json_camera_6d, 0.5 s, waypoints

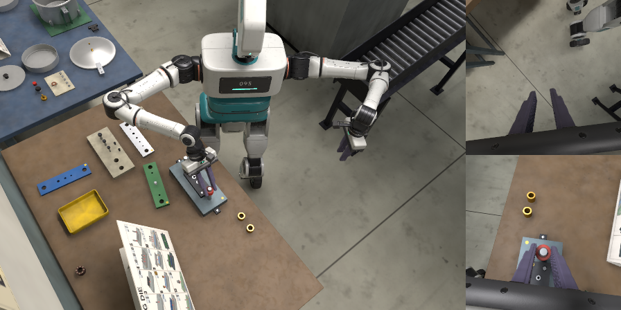R -91 137 1478, 22 79 57, -80 49 -36, 30. L 440 -4 1524, -7 52 85, -10 -86 51, 29. Base. Camera 1453, 7 -51 -86
{"right": {"position": [-0.091, 0.137, 1.478], "rotation": [0.561, 0.376, -0.737, -0.797, 0.486, -0.359], "gripper": 0.030}, "left": {"position": [0.440, -0.004, 1.524], "rotation": [-0.992, 0.053, -0.114, -0.104, -0.855, 0.508], "gripper": 0.029}, "base": [0.000, 0.000, 0.000]}

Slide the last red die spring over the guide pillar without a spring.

{"right": {"position": [-0.094, 0.164, 1.525], "rotation": [0.561, 0.374, -0.739, -0.797, 0.485, -0.359], "gripper": 0.019}, "left": {"position": [0.440, -0.003, 1.524], "rotation": [-0.992, 0.053, -0.114, -0.104, -0.855, 0.508], "gripper": 0.029}, "base": [0.000, 0.000, 0.000]}
